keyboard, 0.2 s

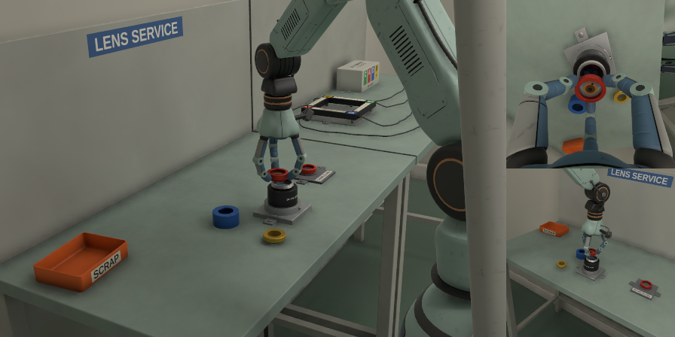R 44 488 1267, 0 100 1, 16 1 -99, 41, tips 0 -29 146, 24 14 146, -25 14 146. Base. Camera 590, -1 35 94, 100 2 0

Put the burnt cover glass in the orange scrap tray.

> a35 r7 s20 x15
